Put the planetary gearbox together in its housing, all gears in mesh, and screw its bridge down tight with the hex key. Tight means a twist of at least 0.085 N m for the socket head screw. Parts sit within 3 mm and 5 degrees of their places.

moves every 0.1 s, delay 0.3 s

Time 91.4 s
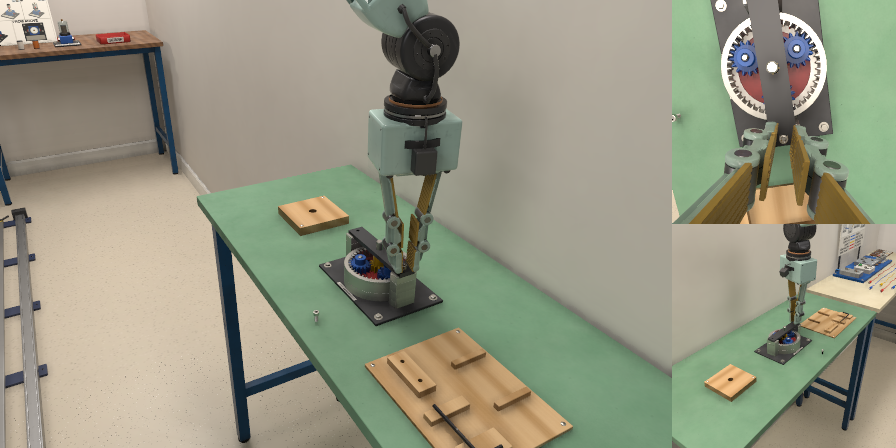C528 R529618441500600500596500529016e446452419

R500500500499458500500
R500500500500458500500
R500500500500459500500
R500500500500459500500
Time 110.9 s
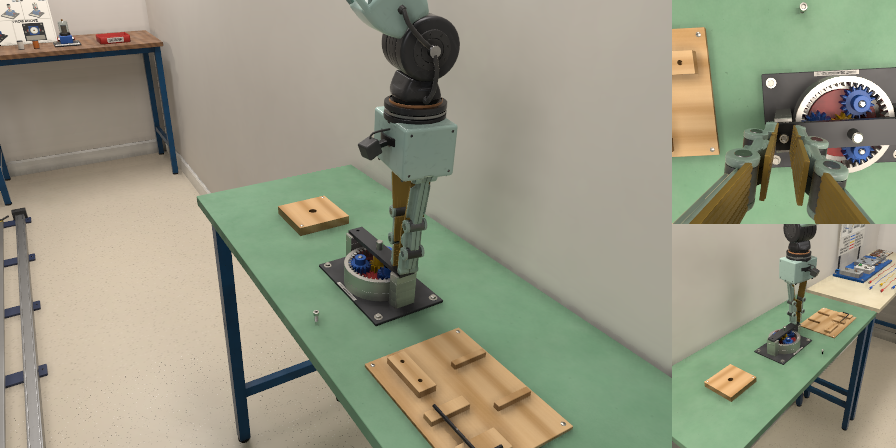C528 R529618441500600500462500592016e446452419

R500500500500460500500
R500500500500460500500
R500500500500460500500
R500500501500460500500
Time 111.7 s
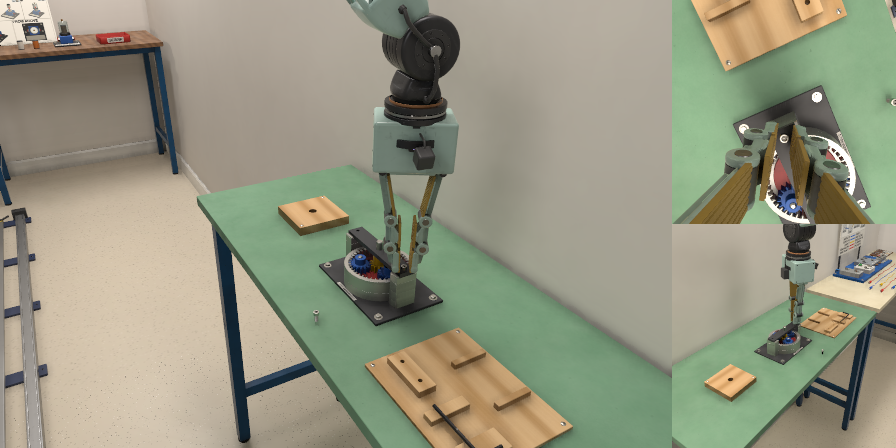C528 R529618441500600500400500498016e446452419

hold
R500500500
R500500500500509499500
R500500500500525500497
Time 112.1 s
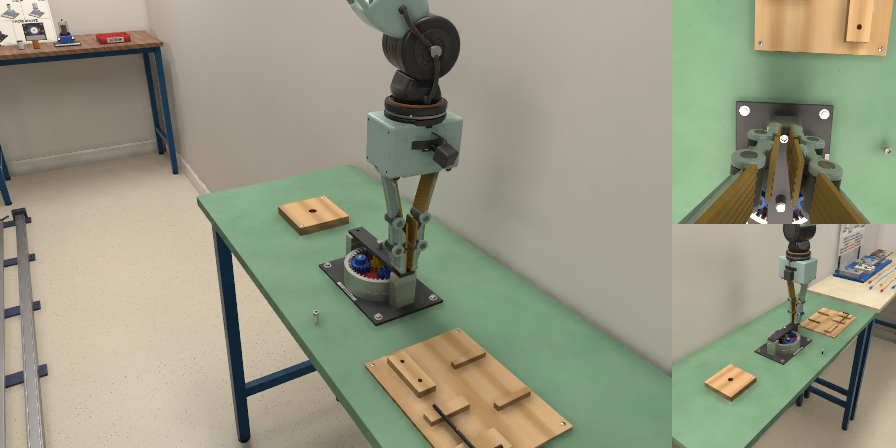C528 R529618441500600500408500460008e446452419

R500500500500537500500
R500500500500541500500
R500500500500542500500
R500500500501542500500
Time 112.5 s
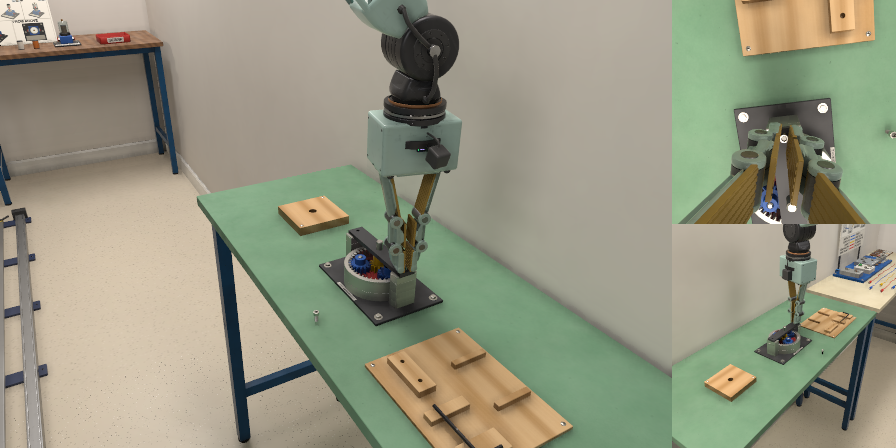C528 R529618441500600500401500483008e446452419

R500500500501541500500
R500500500500541500500
R500500500500541500500
R500500500500541500500
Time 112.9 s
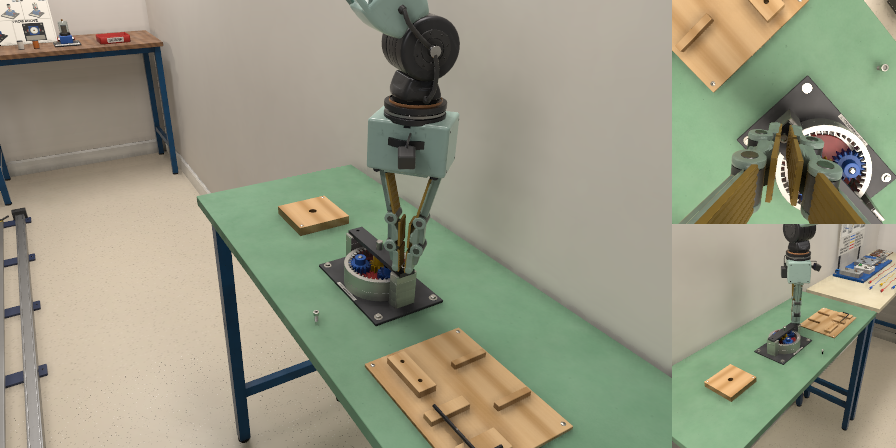C528 R529618441500600500410500544008e446452419

R500500500500542500500
R500500500500542500500
R500500500501541500500
R500500500501541500500
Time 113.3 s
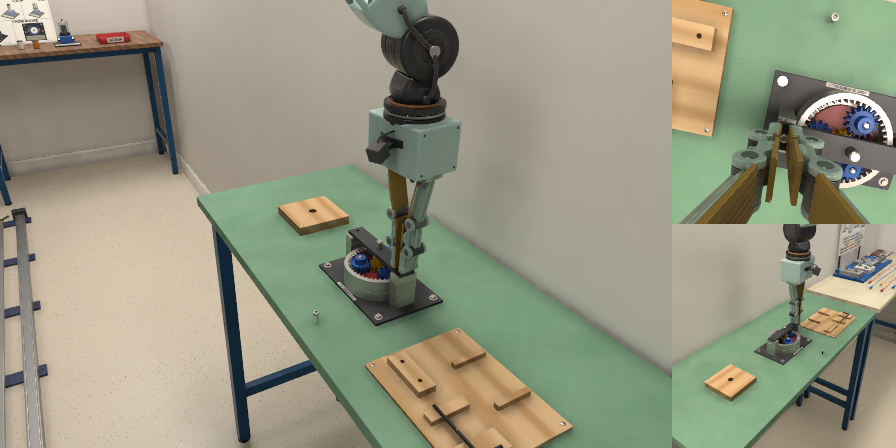C528 R529618441500600500452500588008e446452419

R500500500500541500500
R500500500500541500500
R500500500500541500500
R500500500501542500500
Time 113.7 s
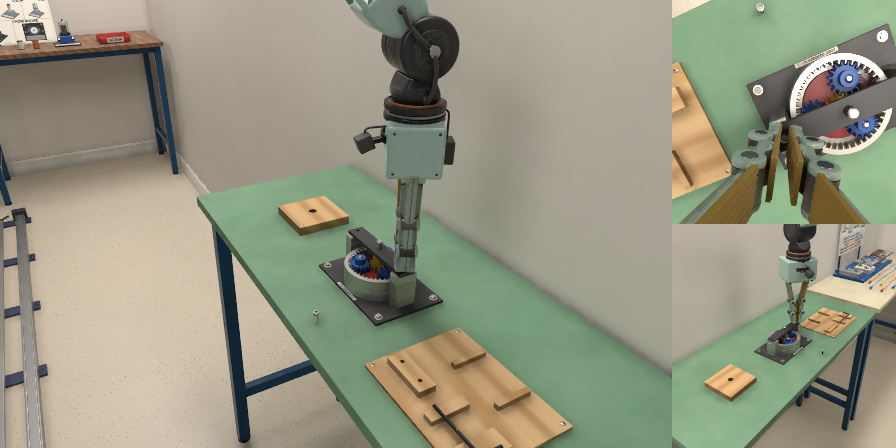C528 R529618441500600500512500599008e446452419

R500500500501542500500
R500500500500542500500
R500500500500541500507
R500500500500531500500
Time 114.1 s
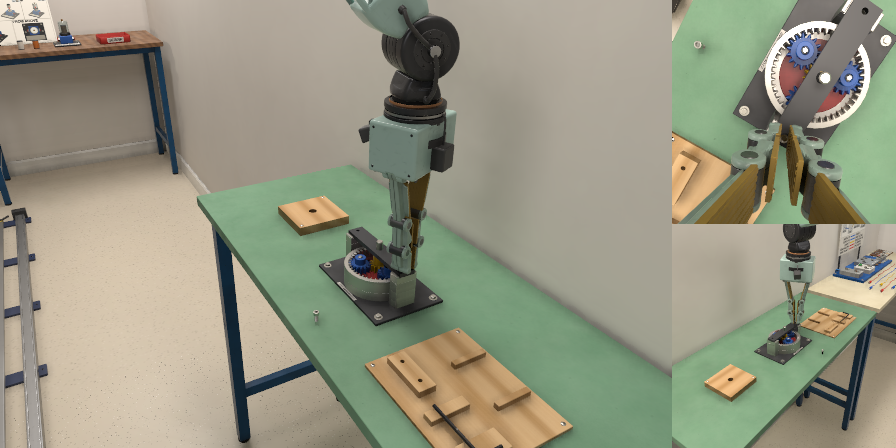C528 R529618441500600500567500574008e446452419

hold
R500500500500503500500
hold
hold
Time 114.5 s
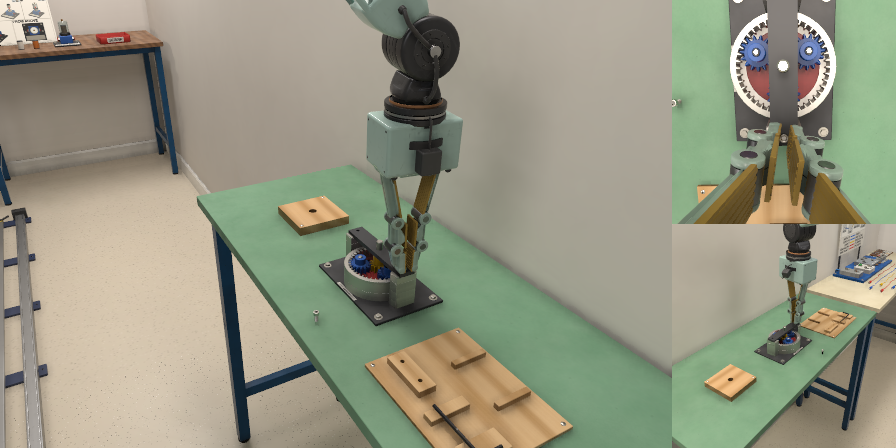C528 R529618441500600500595500532009e446452419

hold
R500500500500517500500
R500500500500533500500
R500501500500540500500
R500500500500540500500
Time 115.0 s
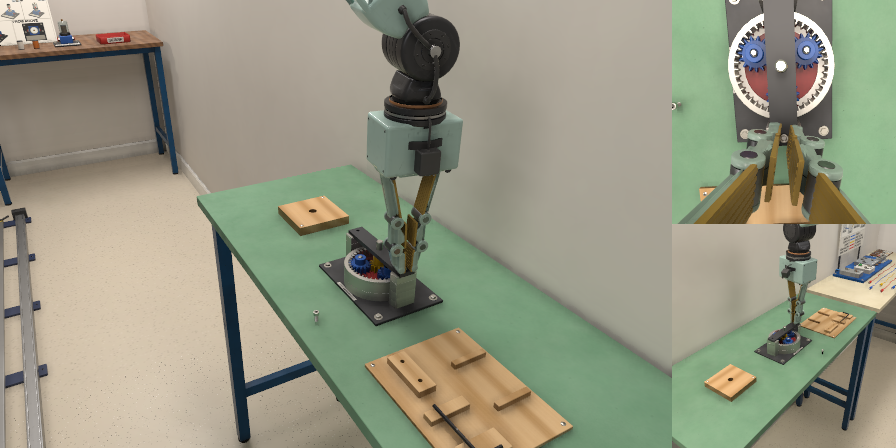C528 R529618441500600500595500532009e446452419

R500500500500533500500
R500500500500518500500
hold
hold
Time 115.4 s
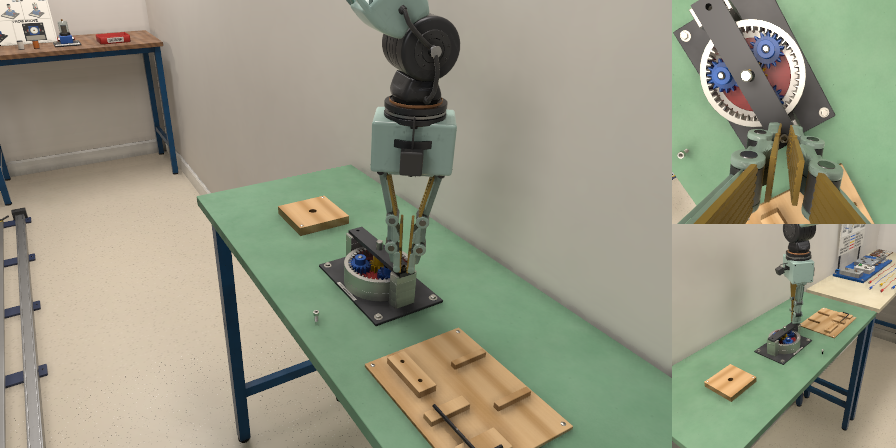C528 R529618441500600500598500478009e446452419

R500500500500500500514
R500500500500500500509
hold
hold
hold
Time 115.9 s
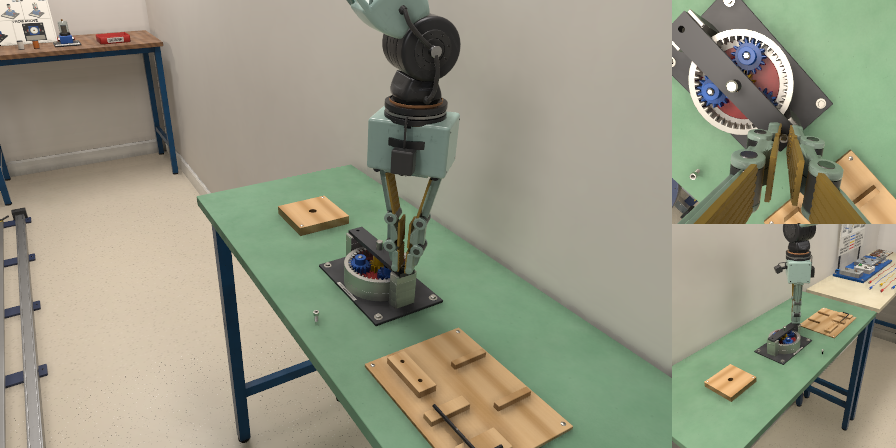C528 R529618441500600500593500463009e446452419

hold
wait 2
R496494499500496500500
R490489497500491500500
R474488492500482499500
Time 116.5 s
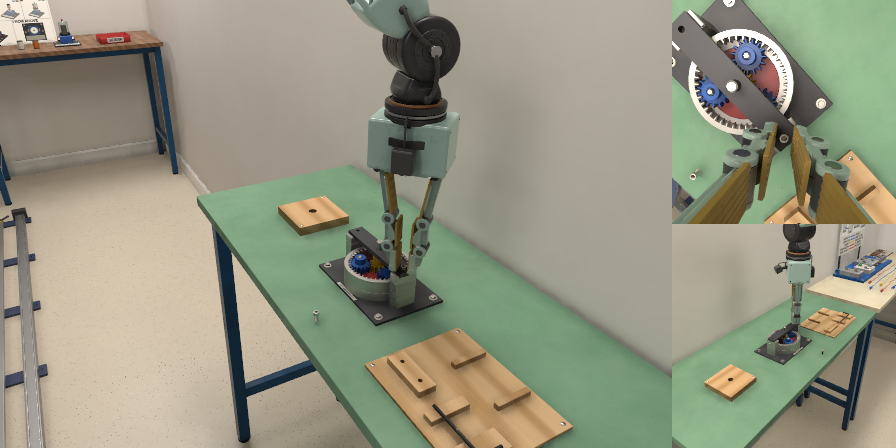C528 R529618441500600500593500463018e446452419

R459495488500473500505
R448500485500468500500
R445505483500466501500
R447511484500467502500
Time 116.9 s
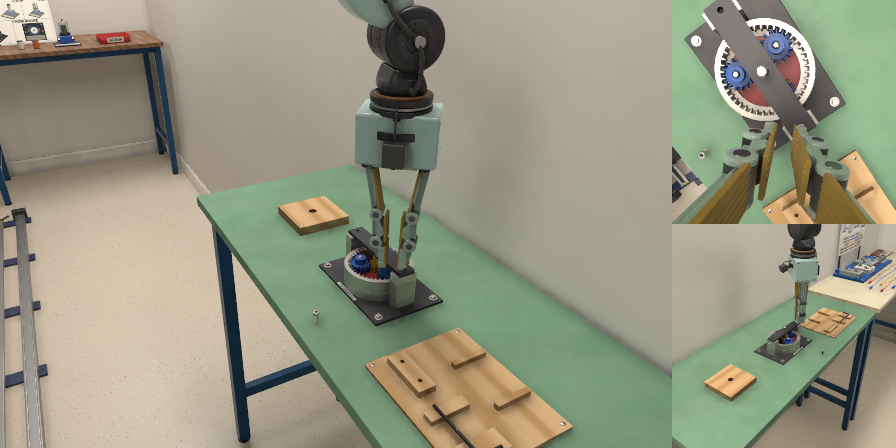C528 R522615439501600500598499482018e442447418

R454516486499469502500
R469519491499477502500
R483517495499486502500
R494511498499493502503
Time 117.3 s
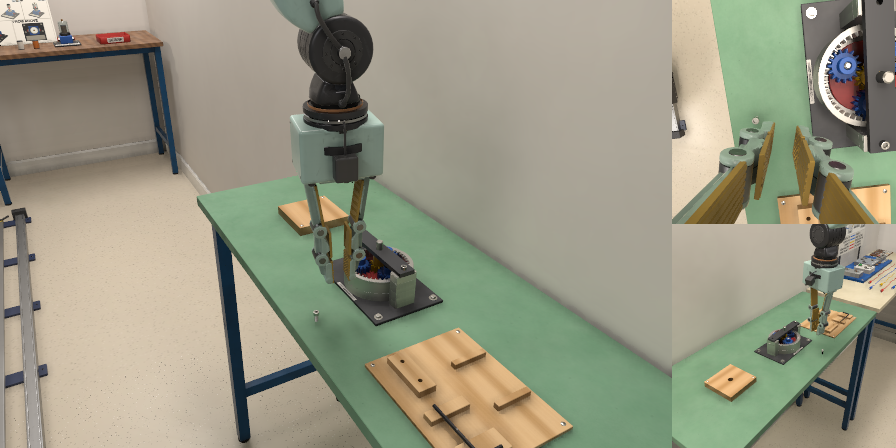C528 R499618432502600501595498530023e432437414

hold
hold
hold
R500500500500500501495
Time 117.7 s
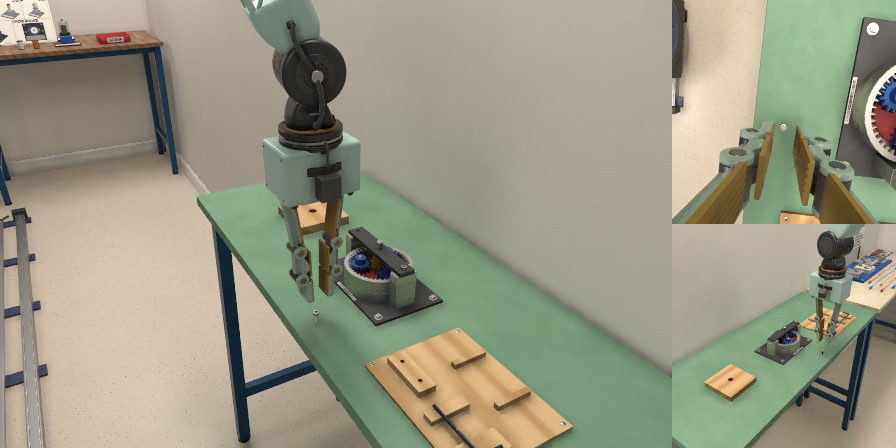C528 R493623430501600500588499548023e432438414

hold
hold
hold
hold
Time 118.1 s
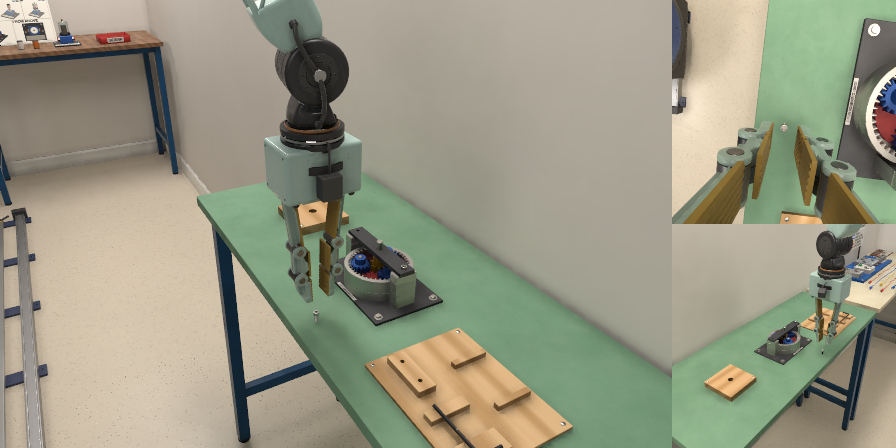C528 R492623430500600500588500548025e433438414

R500508500
R500516501
R501522501
R500521500
R500517500
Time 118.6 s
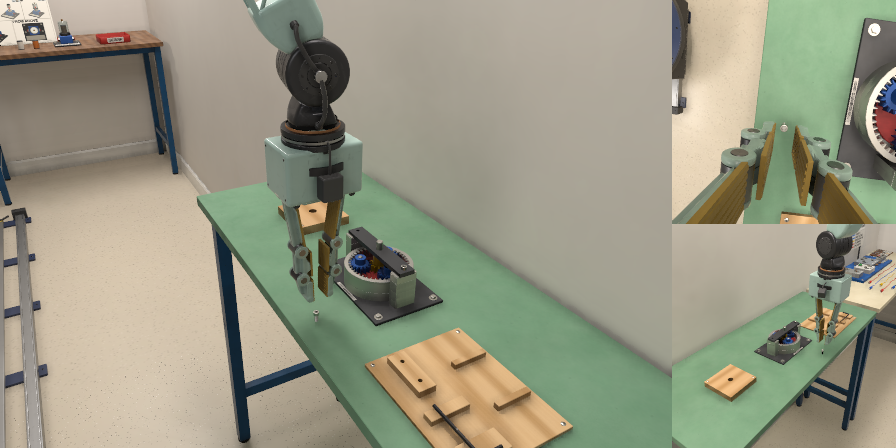C528 R492624430500600500588500548021e433439415

R500513500
R499507500
hold
hold
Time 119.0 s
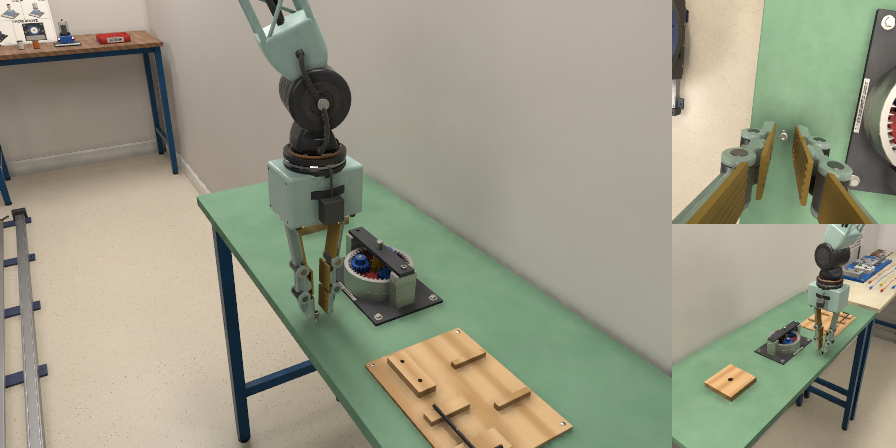C528 R493633430499600500588501548021e439444416

R500499500500500499479
hold
R500500500
hold
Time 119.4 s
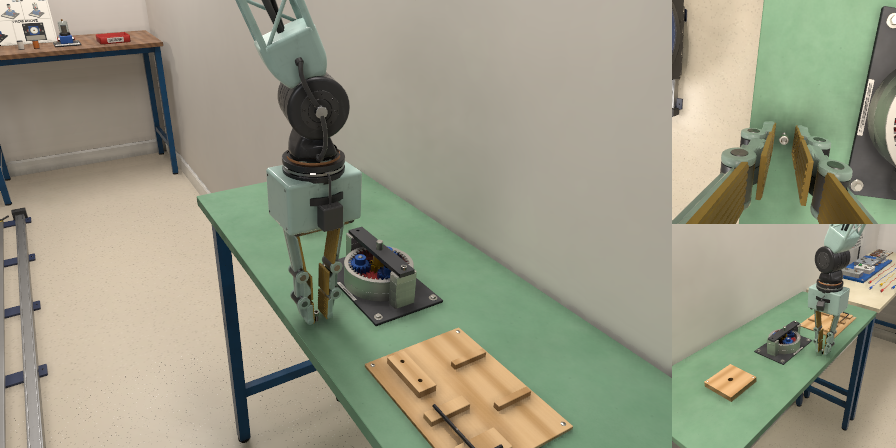C528 R492635430500600500588500548021e440445416

hold
hold
hold
hold
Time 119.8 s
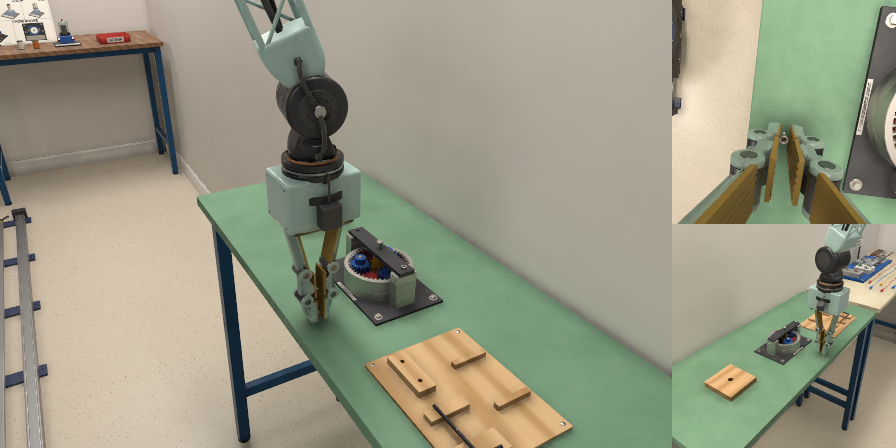C528 R493635430500600500588500548009e440445416

R500492501500495500500
R501484503500487500500
R502482505500476501500
R503487507500468501500
R504490508500464501500
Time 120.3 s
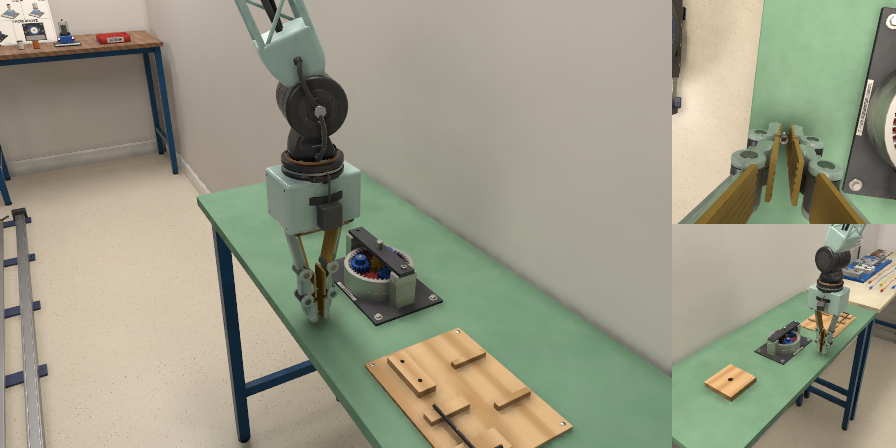C528 R493634430501600500586500550008e439444416

R504489509500463500500
R505490511500463500500
R505491512500463500500
R505491513500463500500
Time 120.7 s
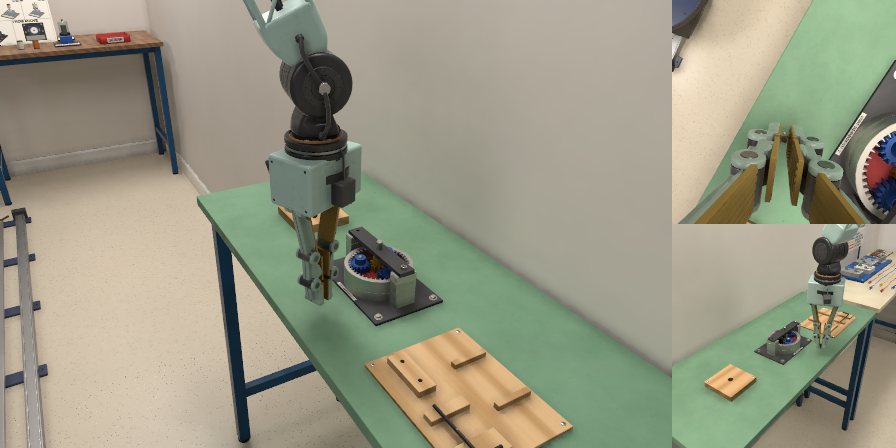C528 R494627433500600500557500582008e435441417

R505492513500463500500
R505492513500463500500
R506492514501463500500
R506492515501463500500
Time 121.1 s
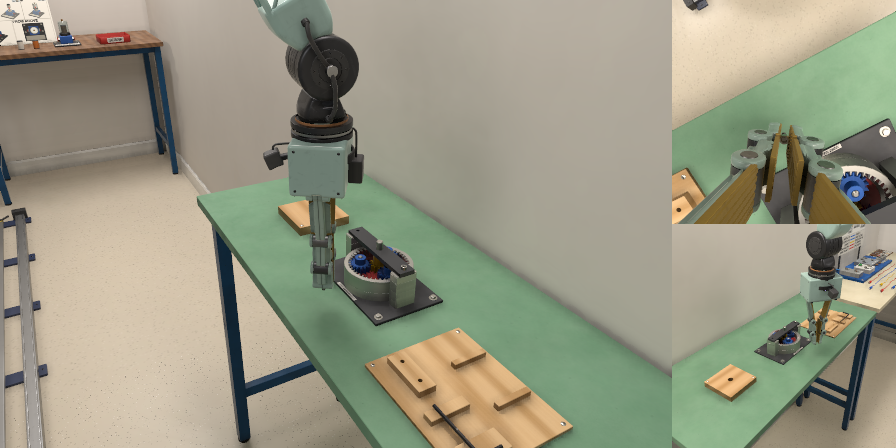C528 R496623438500600500505500600008e433440419

R506493515500463500500
R507494515500463500500
R507494515500463500500
R506494515501463500500
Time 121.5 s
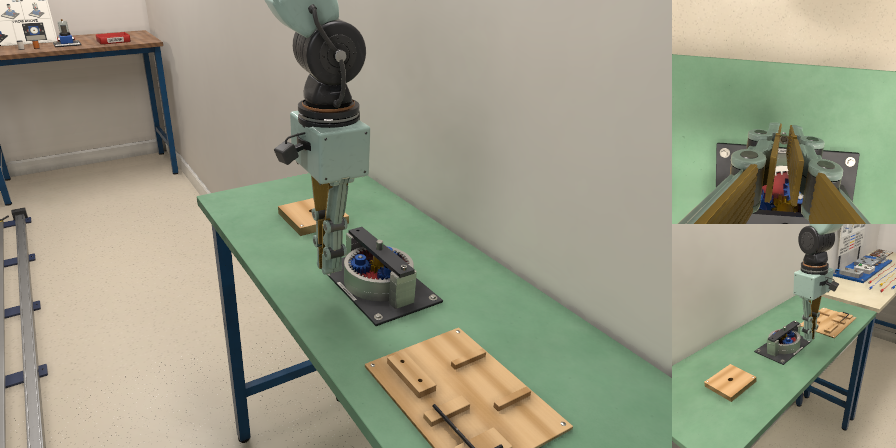C528 R498619444500600500451500587008e432439422

R506494515501463499500
R506494515501463499500
R506494516500463500500
R507495516500463500500
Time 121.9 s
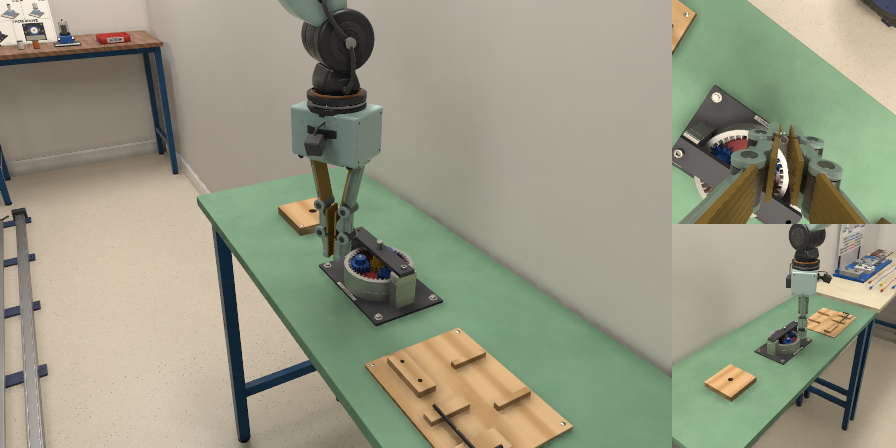C528 R501617450500600500413500549008e432440425

R507497515500463500500
R506496515501463500500
R506496515501463499500
R507496515501463499500
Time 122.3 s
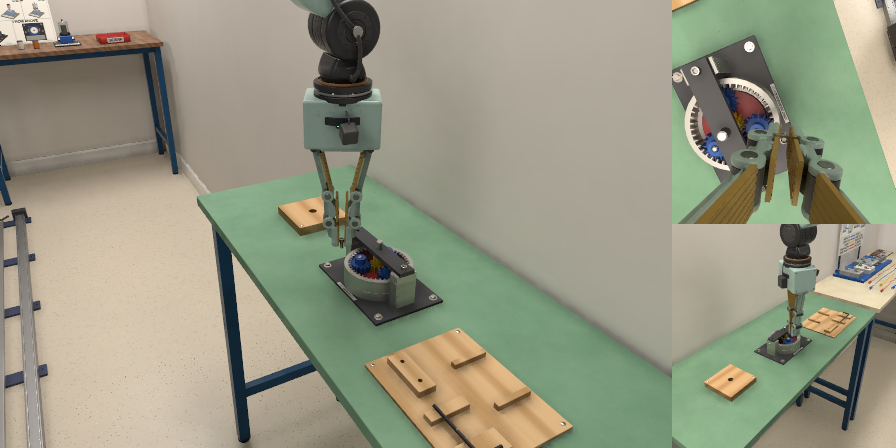C528 R503614457500600500400500495008e431441428

R506497515500463500500
R506498515500463500500
R506499514500463500500
R505500513501462499500
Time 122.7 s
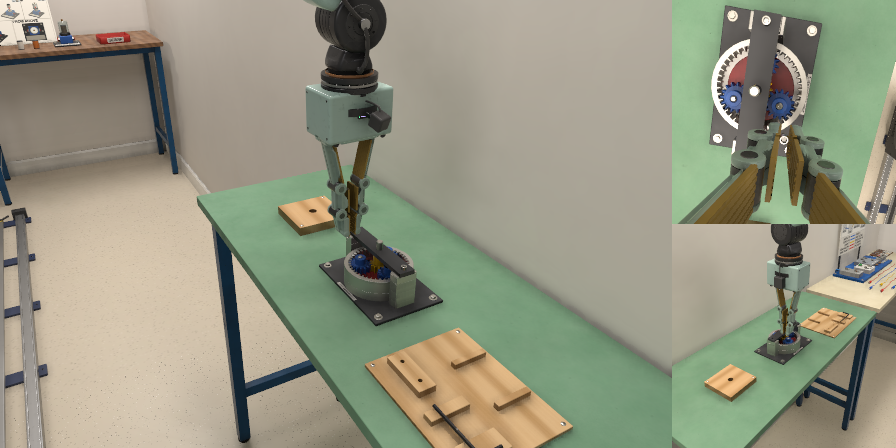C528 R506613463500600500418500443008e431442431

R505501513501462499500
R505501511501464500500
R505502510500466500500
R504504508500473500500
